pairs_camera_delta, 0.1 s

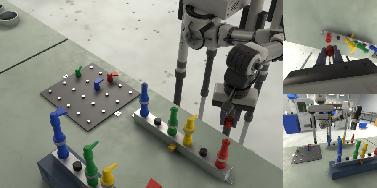R 251 79 990, 1 73 68, -97 -16 19, 24. Base. Camera 966, 0 -74 -67

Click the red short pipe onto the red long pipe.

position x=+7 y=+3 z=-2 rotation rx=-0.4 ry=-0.5 rz=-0.4 grip=-23 | base forward=+0 left=+0 turn_left=+0.0
